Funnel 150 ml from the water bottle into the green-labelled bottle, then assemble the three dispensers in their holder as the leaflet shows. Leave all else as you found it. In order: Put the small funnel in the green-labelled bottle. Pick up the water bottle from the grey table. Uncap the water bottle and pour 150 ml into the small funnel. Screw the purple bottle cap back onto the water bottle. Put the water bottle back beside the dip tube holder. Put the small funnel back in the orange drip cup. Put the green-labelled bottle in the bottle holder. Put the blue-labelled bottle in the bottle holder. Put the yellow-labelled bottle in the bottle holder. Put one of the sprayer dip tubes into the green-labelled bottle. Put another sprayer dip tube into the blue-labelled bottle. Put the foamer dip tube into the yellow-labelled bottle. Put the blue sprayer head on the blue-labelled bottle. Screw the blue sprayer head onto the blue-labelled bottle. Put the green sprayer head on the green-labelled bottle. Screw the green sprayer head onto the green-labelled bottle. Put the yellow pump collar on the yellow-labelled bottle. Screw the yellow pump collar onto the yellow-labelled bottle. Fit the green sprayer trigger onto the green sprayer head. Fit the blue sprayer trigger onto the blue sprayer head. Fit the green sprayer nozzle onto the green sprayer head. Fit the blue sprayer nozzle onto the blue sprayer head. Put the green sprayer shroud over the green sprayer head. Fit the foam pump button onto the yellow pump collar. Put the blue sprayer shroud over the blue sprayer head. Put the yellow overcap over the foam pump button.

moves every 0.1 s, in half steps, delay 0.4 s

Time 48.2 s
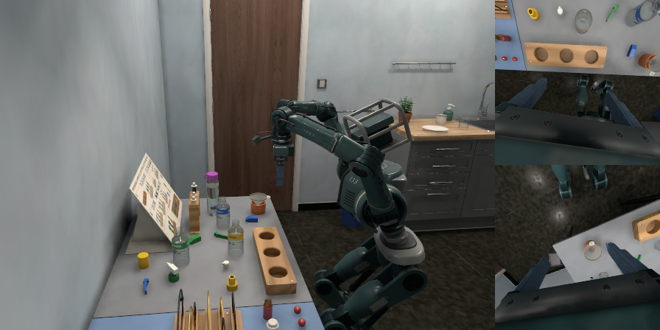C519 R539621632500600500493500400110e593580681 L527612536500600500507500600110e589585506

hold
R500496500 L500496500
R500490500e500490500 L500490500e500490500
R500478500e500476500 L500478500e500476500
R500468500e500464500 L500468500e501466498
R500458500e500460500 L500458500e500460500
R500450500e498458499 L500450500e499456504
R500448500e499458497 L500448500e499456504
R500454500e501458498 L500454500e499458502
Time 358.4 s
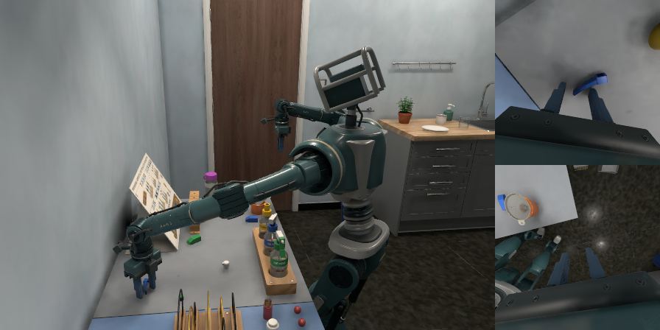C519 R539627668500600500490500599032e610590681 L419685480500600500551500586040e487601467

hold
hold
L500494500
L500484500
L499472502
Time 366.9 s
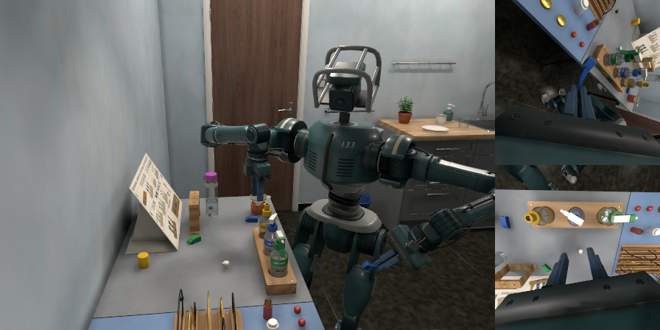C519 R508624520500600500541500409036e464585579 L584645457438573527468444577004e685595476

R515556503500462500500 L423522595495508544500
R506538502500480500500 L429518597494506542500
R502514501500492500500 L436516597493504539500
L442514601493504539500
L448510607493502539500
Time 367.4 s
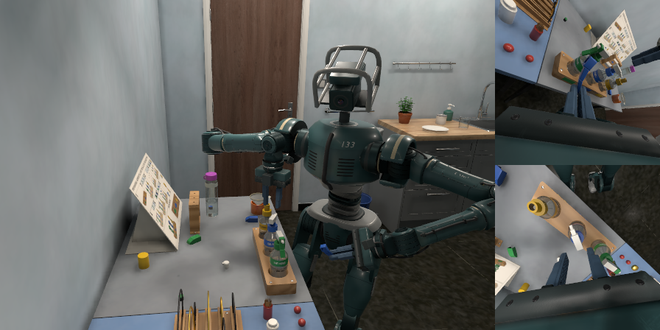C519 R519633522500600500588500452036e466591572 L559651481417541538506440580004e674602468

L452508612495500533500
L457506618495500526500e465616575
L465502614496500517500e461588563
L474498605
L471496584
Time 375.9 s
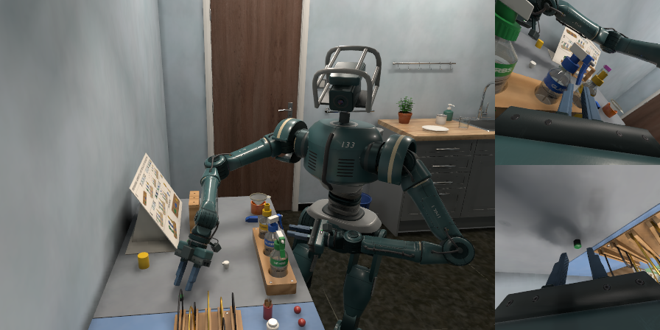C519 R448678475469582452584500445036e469616574 L535656526408502540535457583016e657648482

hold
hold
R502504501498502499500
R501508498498502499493
R496518492
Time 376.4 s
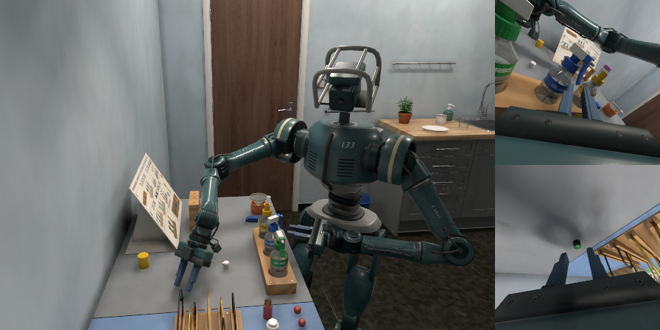C519 R449679475469582452584500445036e469616573 L535656526408502540535457583016e657648482

R491528484
R491528484
R493522488
R496510492499500502500
hold
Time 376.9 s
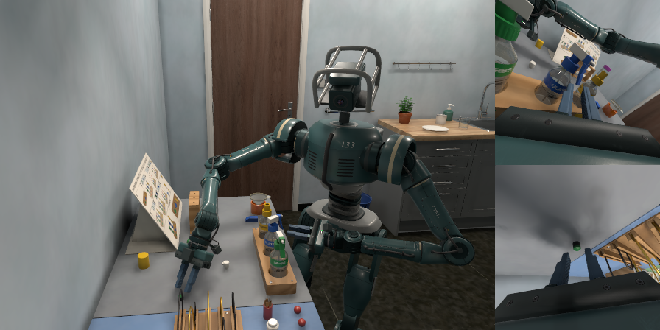C519 R448681474469582452583499444029e469617573 L535656526408502540535457583016e657648482

hold
R500500500500500500471
hold
hold
hold
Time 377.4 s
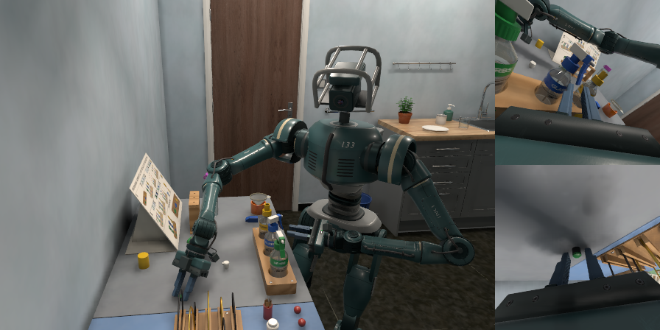C519 R447685471468582452583500444029e472619569 L535656526408502540535457583016e657648482

hold
hold
R500498500
R500490500
R499480502
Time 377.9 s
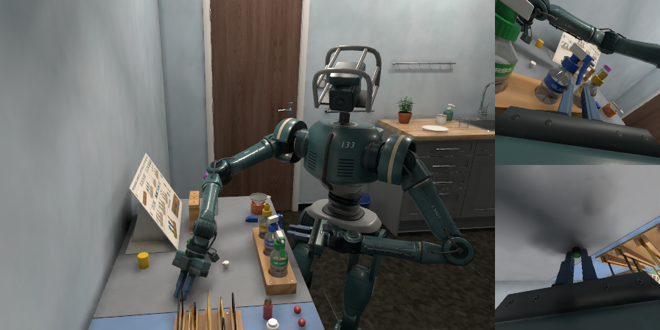C519 R447685471468582452583500444014e472619569 L535656526408502540535457583016e657648482

R499468502
R500460500
R500472500
hold
hold
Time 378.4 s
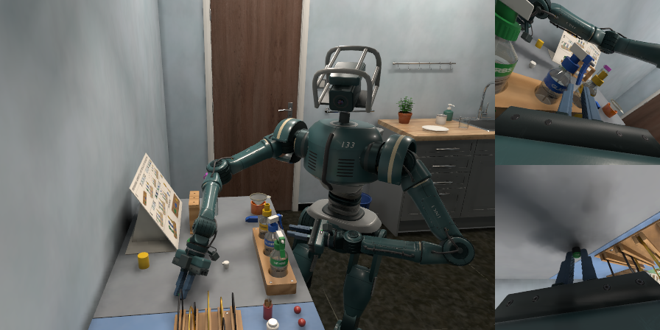C519 R447683471468582452583500444014e471618569 L535656526408502540535457583016e657648482

hold
R537480513503506481500 L505486460500500500520
R574458525505510460500 L513472420501500498500
R593444533509514446500 L519466395507500483500
R593448533514516440500 L520466391514498468500
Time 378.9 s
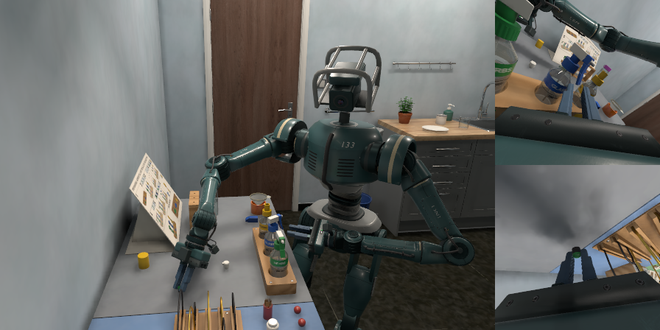C519 R447678471468582452583500444014e470616570 L535656526408502540535457583016e657648482

R578456528515516445500 L515470405517496463500
R561466524515514455500 L513478430518494462500e501390448
R553470521515512459500 L510482442518494462500
R550472519517512461500 L509482446518492462500e497408469
R548474518519512460500 L509482451518488462500e491418477
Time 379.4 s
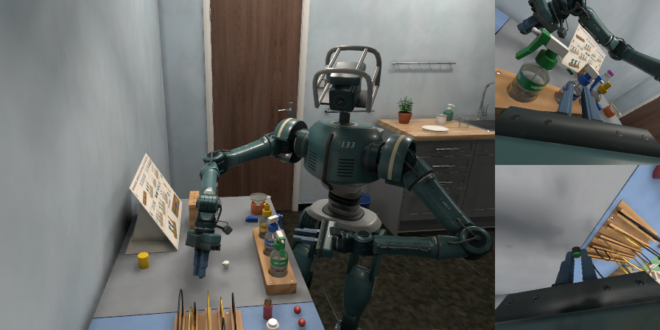C519 R464668477494591459572476435014e467612574 L538649506409511539529449581016e662632470

R547472517521514461500 L507480454518486459500e491434484
R550472519525514459500 L502478461518484454500
R553472521531516453500 L499476466520478448500
R555472522538516451500 L491472477519474446500
R555472522540514450500 L483470493519470443500
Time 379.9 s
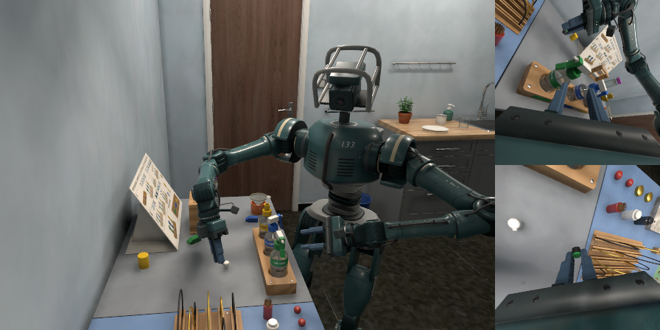C519 R478660483525592471551462423014e467610573 L541644490414536537502431572036e661606460

R552472523544514452500 L476472508517464442500
R549472520548512453500 L471474519513460444500
R551476517543508461500 L466476526511458447500e391414502
R557484516533504472500 L466476530508456448500
R543492512521502483500 L463476533504454447500
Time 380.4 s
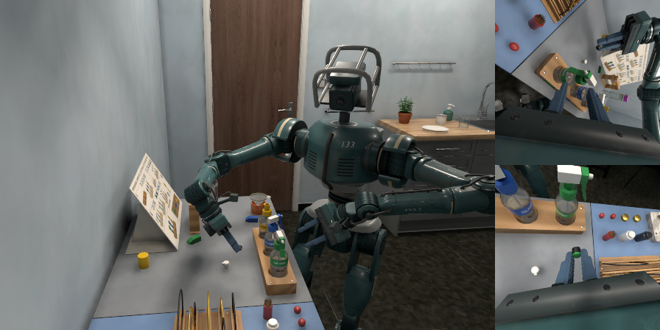C519 R493652488559580491523472407014e470611567 L540637483432567529455430556036e651588456

R521496504 L460478536500452450500
L456486531496452452500
L457496524492450454500
L469520518491458463500
L484546509491470475500e428502536
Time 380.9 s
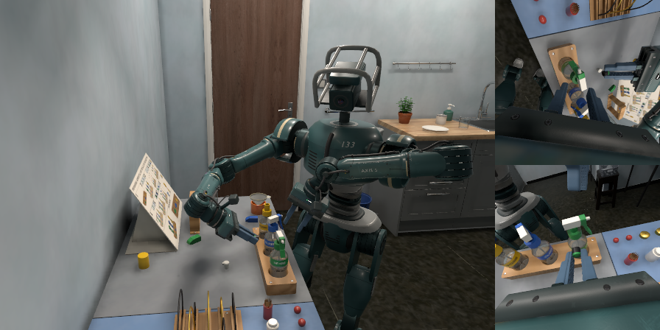C519 R506647493581558509512500401014e475615561 L532631489464592515411462523036e621567457

L496546502496482485500e458506520
L498522499
hold
hold
L502500501499502502494
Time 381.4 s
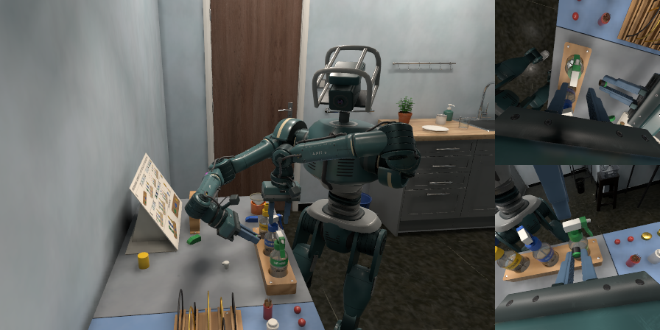C519 R506646493582557510511500401014e475615561 L523633495498600501401498486036e593560470

L508502503
L514506504500502500500
L511508502500502500500
L504510501
L502522501
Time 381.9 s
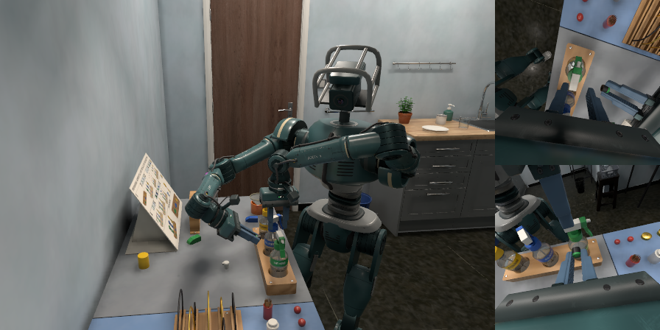C519 R506647493581557510511500401014e475615561 L523636495500600500401500483030e591560471

L500534500
L500532500
L500524500500500500470
L502514501
hold
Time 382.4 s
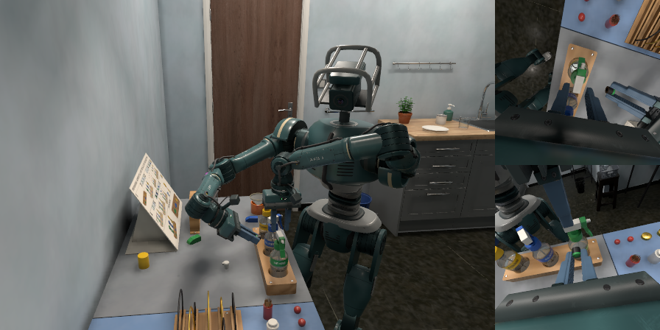C519 R506646493581557510511500401014e475615561 L525639496500600500401500484030e592561470

hold
hold
hold
L500500500500506500500
L500500500500536500500
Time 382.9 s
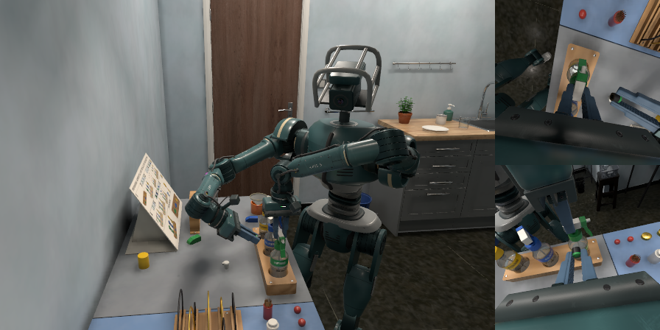C519 R506646493581557510511500401014e475615561 L525645496500600500401500484016e590563470

L503500499500568500500e506512492
L504500498500584500500
L503500499499588502500
L503500499499588502500e508516488
L503500499500588500500
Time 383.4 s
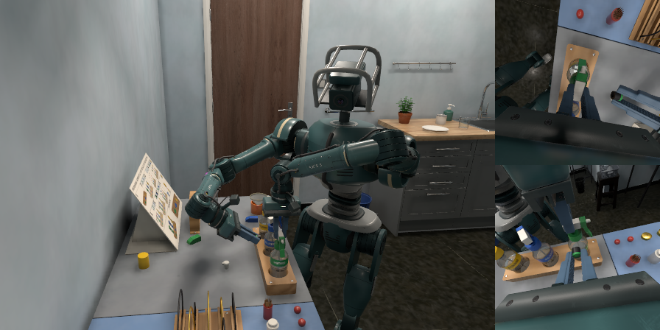C519 R506646493581557510511500401014e475615561 L525645496500600500400500495015e590564469

L502500497500588500500
L502500497502588501500e507516490
L501500498502588501500
L501500498500582500500
L500500500502552501500
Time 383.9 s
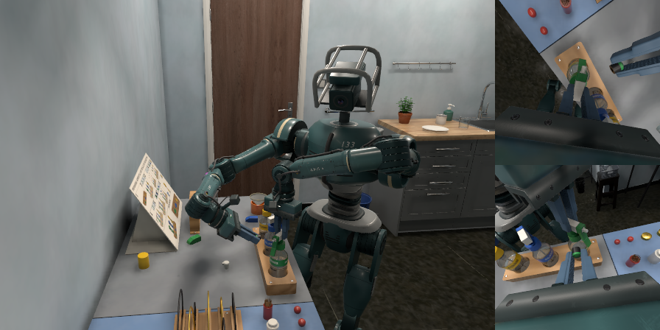C519 R506646493581557510512500401014e475615561 L526645495500600500426500568015e592569466

hold
hold
hold
R503500502501500503500
R508498503 L501500503503500499500
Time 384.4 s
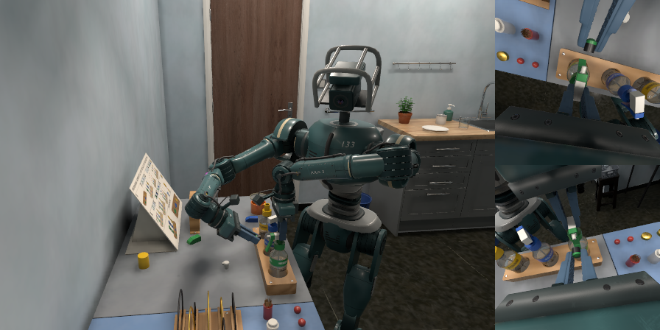C519 R506647493581557510511500401014e475615561 L526645494500600499488501599015e593573464

R515498503
R519500503
R518500502
R513500502
R511500502
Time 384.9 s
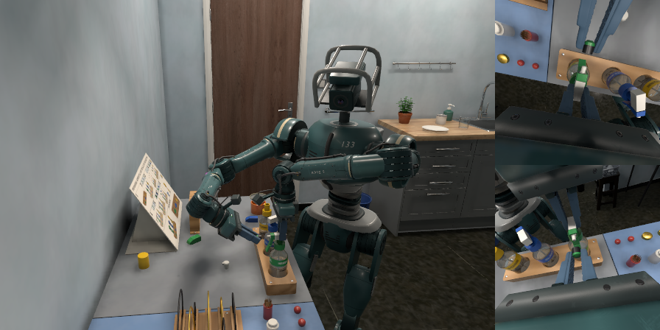C519 R507646493581558510511501401014e474615561 L526645494500600499489501599015e593573464

R511500502 L499500502
R511498502
R512500501 L496500502
R514500500e497494501 L494500501
R516500501e497496501 L492500502
